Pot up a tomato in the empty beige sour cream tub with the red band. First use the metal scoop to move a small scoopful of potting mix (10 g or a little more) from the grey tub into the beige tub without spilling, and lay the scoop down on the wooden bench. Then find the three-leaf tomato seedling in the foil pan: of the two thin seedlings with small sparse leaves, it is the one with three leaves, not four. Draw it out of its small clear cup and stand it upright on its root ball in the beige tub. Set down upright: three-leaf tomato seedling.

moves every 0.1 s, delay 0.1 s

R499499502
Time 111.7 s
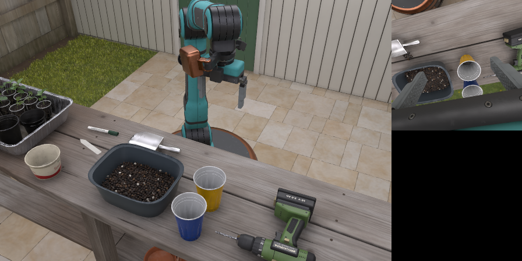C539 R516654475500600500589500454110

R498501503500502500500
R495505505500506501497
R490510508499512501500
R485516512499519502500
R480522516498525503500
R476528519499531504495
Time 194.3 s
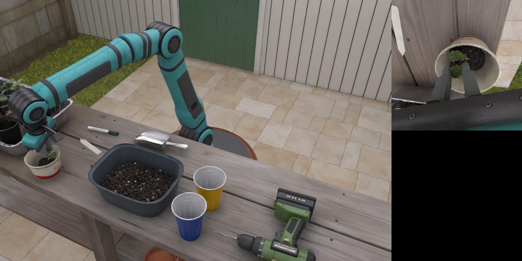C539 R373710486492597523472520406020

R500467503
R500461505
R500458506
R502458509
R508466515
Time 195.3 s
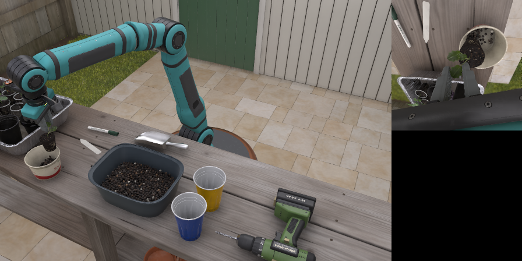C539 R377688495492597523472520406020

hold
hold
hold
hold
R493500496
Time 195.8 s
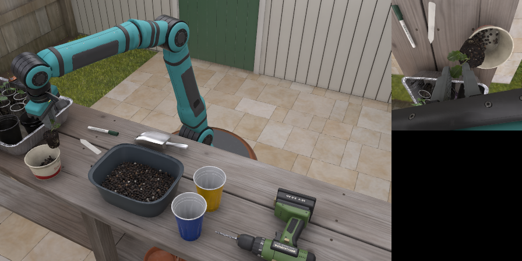C539 R379687497492597523472520406020

R484502490
R474505484
R470507482
R472513484
R476519488
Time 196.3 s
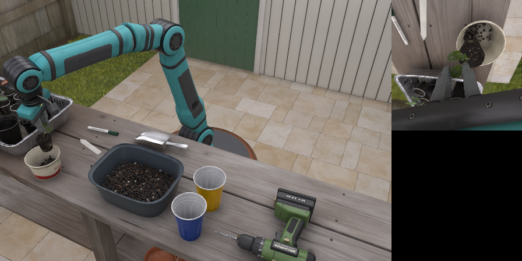C539 R372689493492597523472520406020

R482526492
R487529495
R492530497
R494529498
R497524499
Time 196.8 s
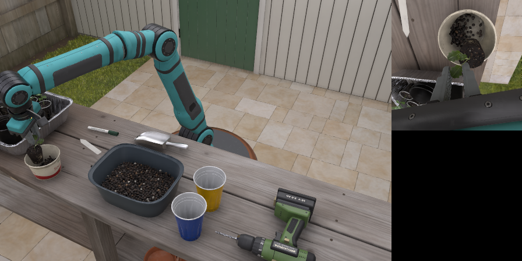C539 R364699489492597523472520406020

R499520500
R500515500
R501512500
R501510500
R502507500
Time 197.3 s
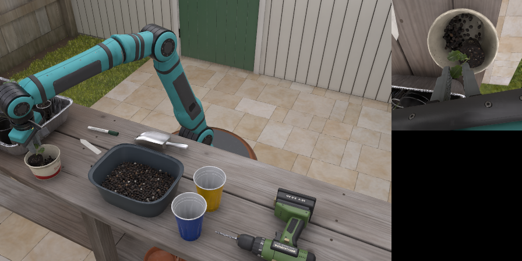C539 R363707489492597523472520406020

R504505499
R506502498
R508500498
R509499497
R509499497
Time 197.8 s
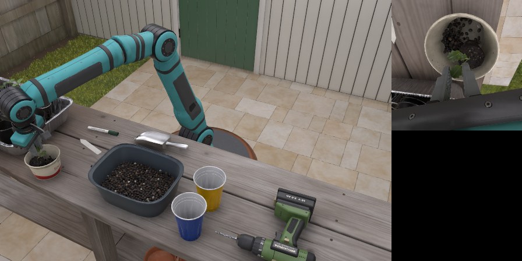C539 R364710488492597523472520406020

R509499497
R508499497
R508498497
R508498497
R509499496
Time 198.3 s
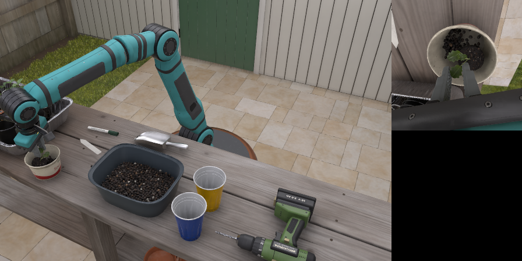C539 R367710487492597523472520406020

R509499496
R509498497
R508495498
R507491499
R506484501
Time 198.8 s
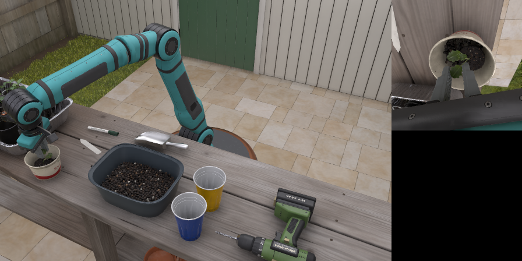C539 R370710486492597523472520406020

R505476503
R504468506
R504462507
R504460509
R505460511
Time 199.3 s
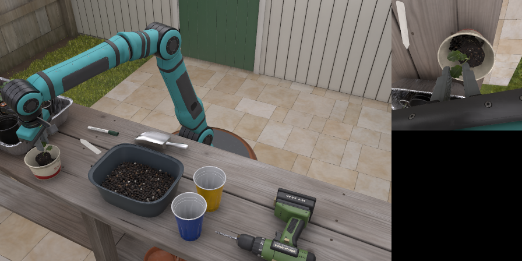C539 R371702486492597523472520406020

R509468517
R514476522
R516484525
R516490523
R512494517
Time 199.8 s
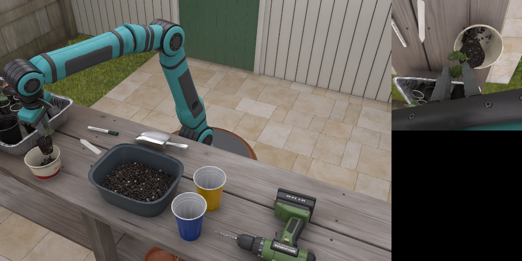C539 R374690492492597523472520406020

hold
hold
hold
hold
hold
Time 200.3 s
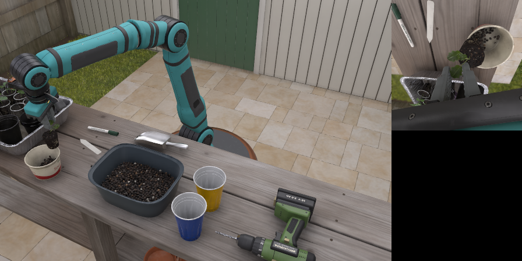C539 R378688497492597523472520406020

hold
R493499495
R485501489
R477503483
R473506481
R474511483
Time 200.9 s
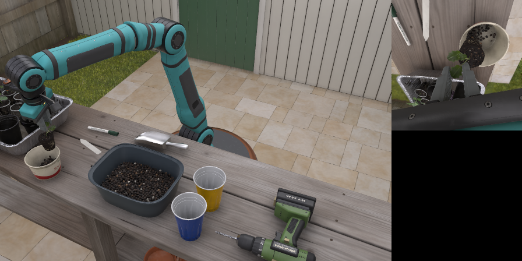C539 R374689494492597523472520406020

R478518487
R484525491
R489528494
R492529497
R494528498
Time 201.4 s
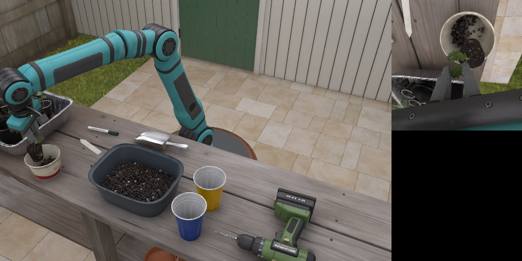C539 R365696489492597523472520406020

R497523499
R499519499
R500515500
R501512500
R501510500
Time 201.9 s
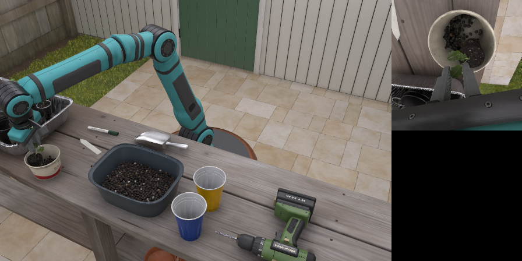C539 R363706488492597523472520406020

R501507500
R501505500
R501504501
R502504501
R502504501
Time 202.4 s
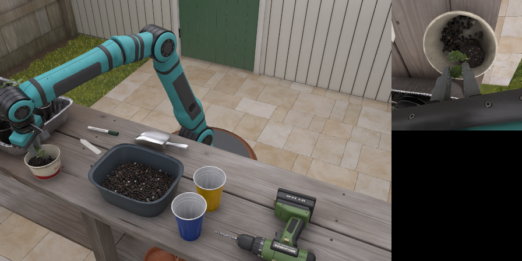C539 R363710488492597523472520406020

hold
R501501500
hold
hold
R501499501500500500497
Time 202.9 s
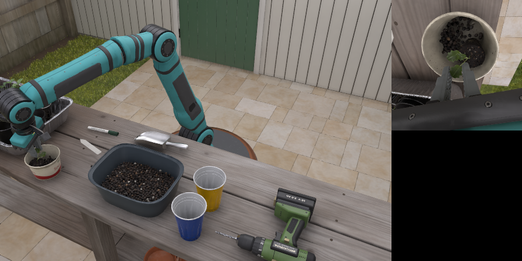C539 R363711488492597523472520406019

R502499501500500500496
hold
R501498500500500500497
R501498500
hold
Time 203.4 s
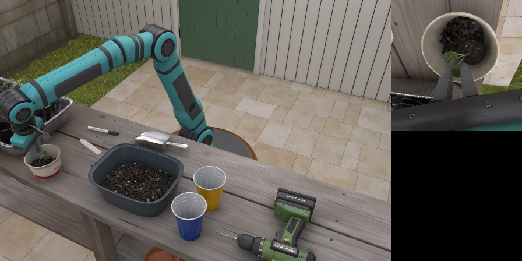C539 R363711488492597523472520406015

R501498501500500500496
R502498501499500500509
hold
hold
R501499500500500500500
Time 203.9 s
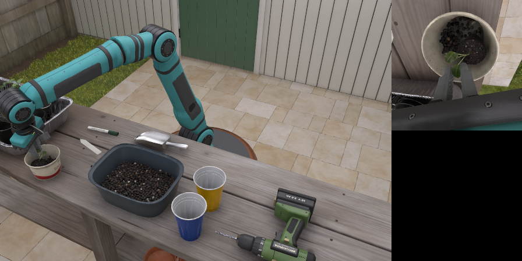C539 R363711488492597522472519406014

hold
hold
hold
hold
hold
hold
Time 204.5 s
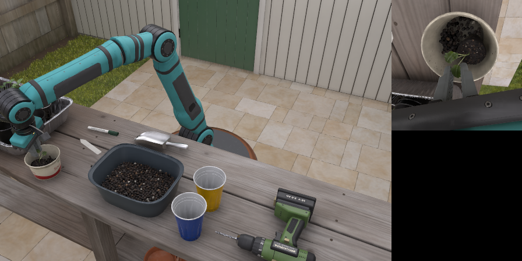C539 R363711488493597522472520406015

hold
R501498501500500500530
hold
hold
hold
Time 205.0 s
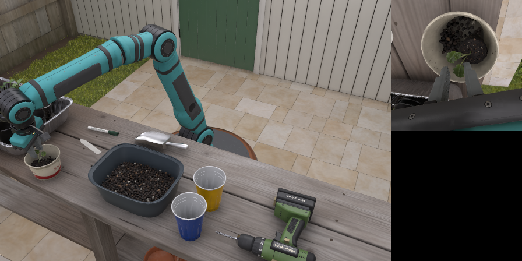C539 R363711488493597522472520406036

hold
hold
hold
hold
R502495500
R502487499
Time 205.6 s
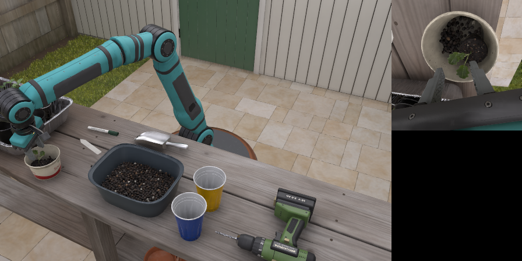C539 R363711488493597522472520406045

R502479498
R502472497
R503466497500500500508
R503458498
R502450499500500500519
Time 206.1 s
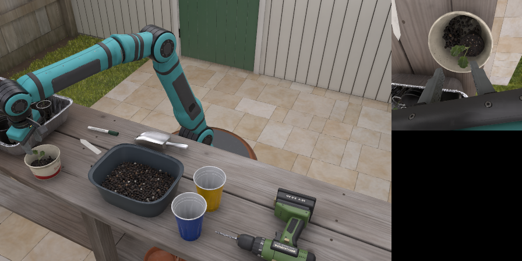C539 R363702487493597522472520406053

R501443500
R501444500500500500505
R501451500
R501464501
R502479501
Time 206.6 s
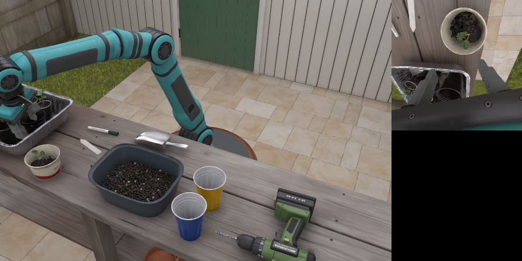C539 R363684487493597522472519406070

hold
hold
hold
hold
hold
